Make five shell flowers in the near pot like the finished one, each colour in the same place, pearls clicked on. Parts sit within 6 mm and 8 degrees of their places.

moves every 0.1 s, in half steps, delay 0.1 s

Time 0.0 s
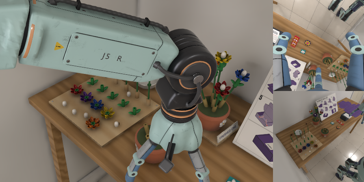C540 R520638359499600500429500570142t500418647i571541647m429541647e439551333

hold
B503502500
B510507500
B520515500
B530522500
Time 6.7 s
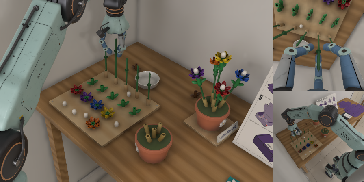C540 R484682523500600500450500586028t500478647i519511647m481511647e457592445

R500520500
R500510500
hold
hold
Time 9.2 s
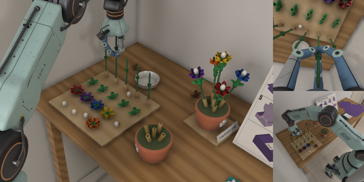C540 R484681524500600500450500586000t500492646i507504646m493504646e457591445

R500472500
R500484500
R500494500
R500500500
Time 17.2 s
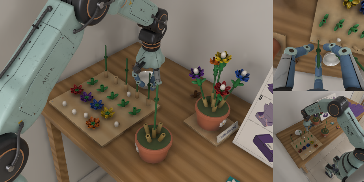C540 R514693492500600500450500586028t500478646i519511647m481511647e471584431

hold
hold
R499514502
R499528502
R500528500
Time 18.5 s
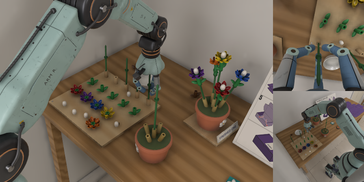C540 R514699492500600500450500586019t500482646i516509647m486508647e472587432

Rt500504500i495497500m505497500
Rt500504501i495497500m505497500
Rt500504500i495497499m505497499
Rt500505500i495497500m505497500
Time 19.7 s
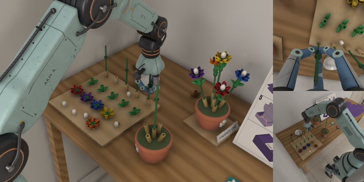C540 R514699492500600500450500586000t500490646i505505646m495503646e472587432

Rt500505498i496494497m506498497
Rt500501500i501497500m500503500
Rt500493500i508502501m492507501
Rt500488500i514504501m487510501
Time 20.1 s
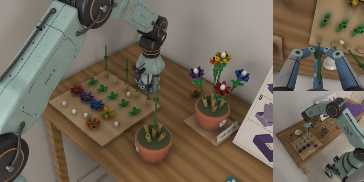C540 R514699492500600500450500586000t500490646i504507646m495501645e472587432

Rt500488500i516505500m487509501
Rt500493500i510503500
Rt500498501i504501501
Ri501500501
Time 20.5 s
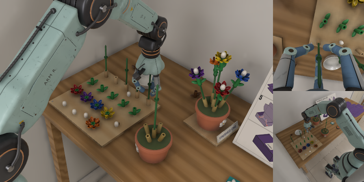C540 R514699492500600500450500586027t500478646i519511646m482510646e472587432

R500498500t500501500
R500488500
R500476500
R500474500
R498480499
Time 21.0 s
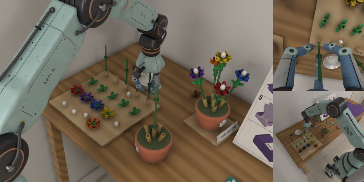C540 R514696492500600500450500586028t500478647i519511647m481511646e472585431

R500488500
hold
hold
hold
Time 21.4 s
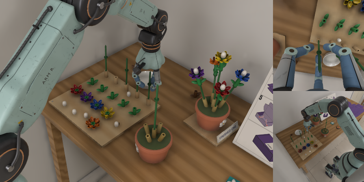C540 R514693492500600500450500586028t500478646i519511647m481511646e471584431

R501514503
R502528505
R500528504
R499520502
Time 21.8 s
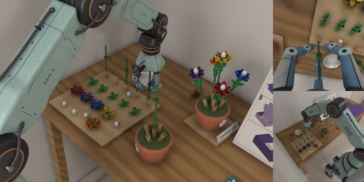C540 R514697492500600500450500586028t500478646i519511647m481511646e472586432

hold
R500502500
Rt500505500i495497500m503498500
hold
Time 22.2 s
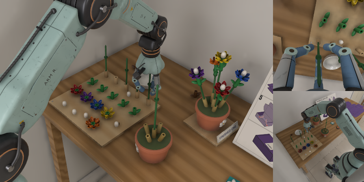C540 R514699493500600500450500586028t500479646i519511647m481511646e472587433

Rt500505500i495497500m503498501
Rt500505500i495497499m504498500
Rt500505500i495497500m504498500
Rt500505500i496497500m505497500
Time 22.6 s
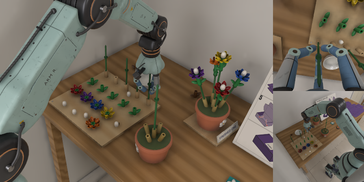C540 R514699493500600500450500586015t500486647i513508647m485509647e472587433

Rt500505500i496497500m504498500
Rt500505500i495497500m504497500
Rt500503500i495497500m505497500
Rt500499500i499500500m505497500
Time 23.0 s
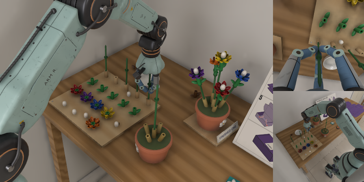C540 R514699493500600500450500586004t500491647i508505648m491505647e472587433

Ri500500499m505497500
Rt500505498i493496497m504498498
R500502500t500511495i487493493m508495494
Rt500513494i485491491m510494492
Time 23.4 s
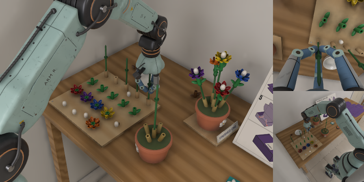C540 R514699493500600500450500586002t500490647i508505648m493504647e472587433

Ri487491492
Rt500510495m511494493
hold
hold
R500492500
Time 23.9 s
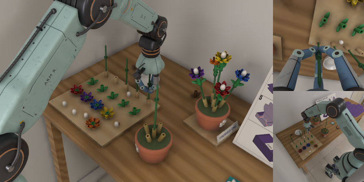C540 R514699493500600500450500586001t500492647i507505647m493504646e472587433

R500480500
R500466500
R500458500i488490492
R500462500
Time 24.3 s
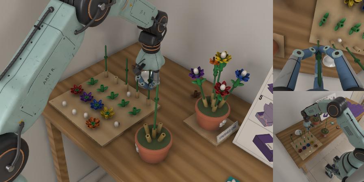C540 R514694493500600500450500586001t500492647i507505647m493504646e471585431

R500470500
R500484500
R500496500
hold
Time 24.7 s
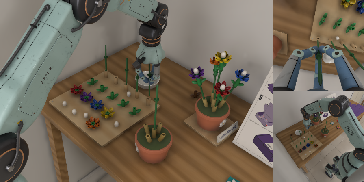C540 R514688493500600500450500586001t500492647i507504647m493504646e470582430

hold
R495480493
R486458484501498498500
R467452460505494494500
R451458434509492491500
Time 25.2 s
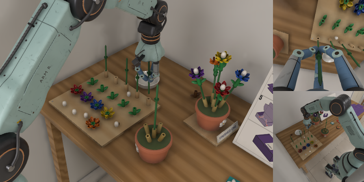C540 R513684491501600500449500586001t500492647i507504647m493504646e468579427

R452468414509490491500i488489492
R464474405509488491500t500511494i487489491m511493493
R479478399510488489500t500512494i486488490m513492492
R488476394510490489500t500513492i484487488m514492490
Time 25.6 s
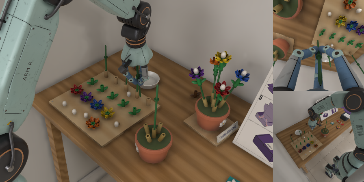C540 R504676472509599510442497581001t500492647i507504647m493504646e456559406

R496476392510490489500t500510495i488489492m510494494
R503478395507488490500t500511494i487489491m511494493
R507480395507488490500
R509482396508490489500t500512493i486488489m512493492
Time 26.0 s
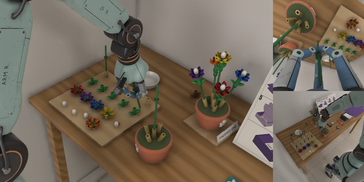C540 R503671452515597518436496577001t500491647i507504647m493504646e448552393

R511488397508490489500t500514493i484487488m514492491
R513498403506490492500t500514492m514491490
R513512432503494495500
R512524464i484487488
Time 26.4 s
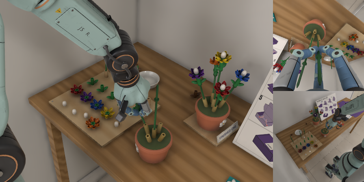C540 R506669428520594527430495571000t500491647i507504647m493503646e437548382

R508520484t500512494i486488490m512493493
Rt500510495i488490492m509495495
hold
Rt500511494m510494494
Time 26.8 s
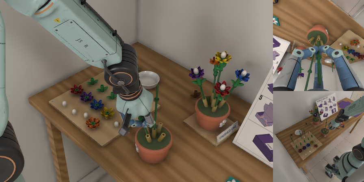C540 R507672425521594527429496570001t500491647i507504647m493504646e439549382

R502502501
R503508504501498503500
R503514508502498505500
R503516508
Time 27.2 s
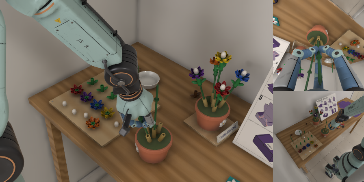C540 R507672425520594527429495570001t500491647i507504647m493504646e440549383

R503514504
R503512504
R503510504
R504506502
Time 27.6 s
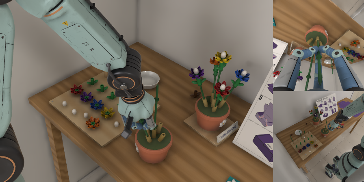C540 R508676426518594527429494570001t500491647i507504647m493504646e444550385

R502502501
hold
hold
R503512504
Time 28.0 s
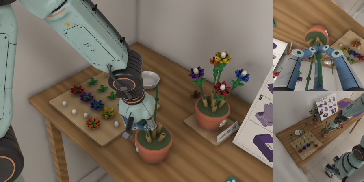C540 R508677427518594527429494570001t500491647i507504647m493504646e445550385

R503522506
R507528508
R505526507t500509496i491492494m507496496
R504518505t500503499i497497498m502499499
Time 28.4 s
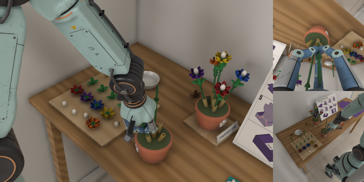C540 R509682428518594527429493570001t500491647i507504647m493504646e450552389

Rt500499500i501501500m499501500
Rt500497500i503502500m497502500
Rt500495500i504502500m496502500
Rt500486499i512507499m489507500
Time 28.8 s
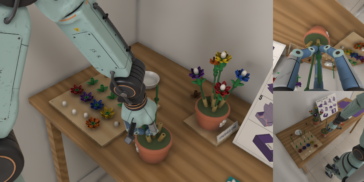C540 R509683428518594528429494570006t500489647i510505648m491505646e451552389

Rt500490499i510506499m491505500
Ri507504499
Rt500499500i502501500
Rm499501500
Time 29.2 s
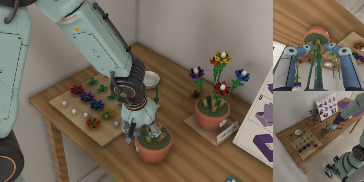C540 R509683428518594527429494570028t500478646i519511647m481511646e451552389

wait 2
R496480495
R490458488
R489444483
R487438482
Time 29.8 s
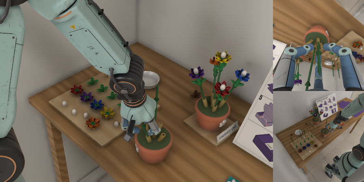C540 R508678427518594528429494570028t500478647i519511647m481511646e447551386

R487434482
R488432485
R488434505497502501500
R488442532495504504500
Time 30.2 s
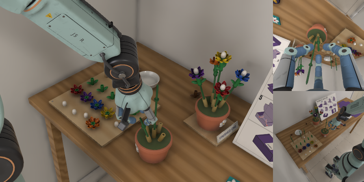C540 R505662423519594527429494570028t500478647i519511647m481511646e430548378

R492462568495504506500
R495482597494508508500
R499498610491510509500
R500508613490510511500
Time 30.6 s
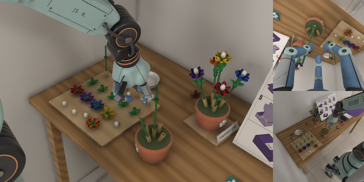C540 R504655436516596522432495573028t500478647i519511647m481511646e433548378

R501514611493510510500
R500518608493510510500
R502522609493510510500
R502524609494510508500
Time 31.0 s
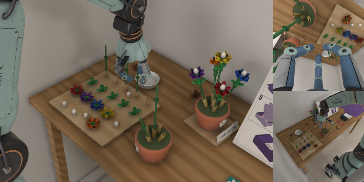C540 R503658460511599513438496578028t500478647i519511647m481511646e447552393

R502528607494510508500
R502532607491510509500
R503540603491510509500
R503550598494510508500
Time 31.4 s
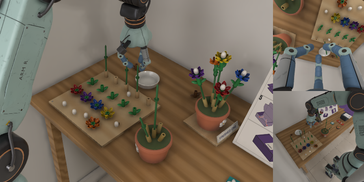C540 R504664483505600505444499583028t500478647i519511647m481511646e457563413

R501566580496508507500
R502580562497506505500
R501584532
R502580510
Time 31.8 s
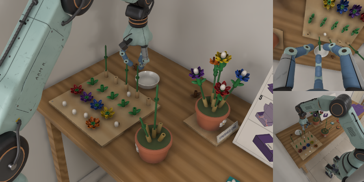C540 R504681502500600499450500587028t500478647i519511647m481511646e465582433

R501562498
R501546498
R501528498500500500500
hold
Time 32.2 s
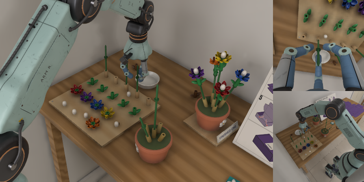C540 R504693502500600500450500587028t500478647i519511647m481511646e467587436

hold
hold
R499512502
R501526503
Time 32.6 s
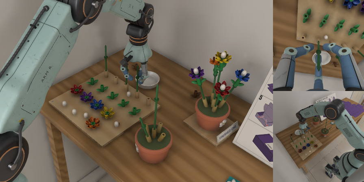C540 R504694502500600500450500587028t500478647i519511647m481511646e467586436

R501526503
R500520500
hold
hold
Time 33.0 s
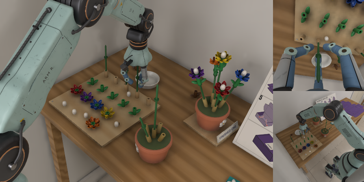C540 R504699502500600500450500587028t500478647i519511647m481511646e468589437

R500500500
Rt500505500i495498500m504498500
hold
Rt500505500i495498500m504498500
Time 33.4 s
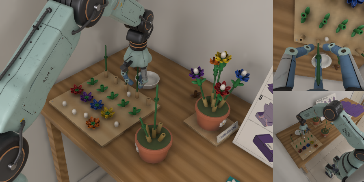C540 R504699502500600500450500587024t500480647i517510647m483510647e468589437

Rt500505500i495497500m504497500
Rt500505500i496497500m504497500
Rt500505500i495497500m504497500
Rt500505500i495497500m505498500
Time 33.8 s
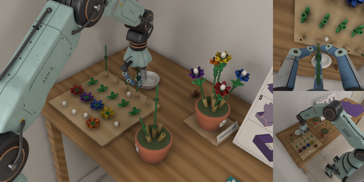C540 R504699502500600500450500587010t500488647i511506647m488507647e468589437

Rt500505500i495497500m505498500
Rt500505500i495497500m505497500
Rt500501500i498499499m501499499
Rt500505497i492496495m507496495
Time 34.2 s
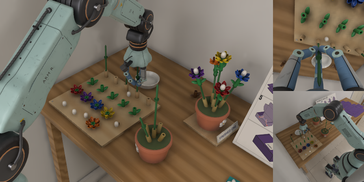C540 R504699502500600500450500587003t500491647i508505648m491505648e468589437

Rt500510494i487492491m513492491
Rt500513492i483490488m517490489
Ri484491489
Rm516491490
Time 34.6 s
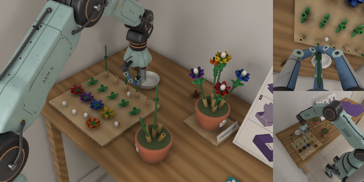C540 R504699502500600500450500587000t500493646i507504646m492505646e468589437

Rt500511494
hold
hold
R500492500
R500482500
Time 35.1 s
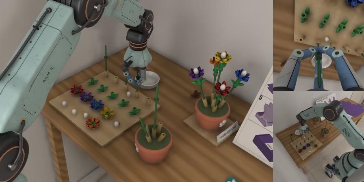C540 R504699502500600500450500587000t500493646i507504646m492505646e468589437

R500468500
R500458500
R500462500
R500470500
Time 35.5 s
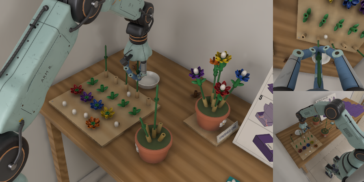C540 R504692502500600500450500587000t500493646i507504646m492505646e467586436

R500484500
R500494500
hold
hold
R506482489
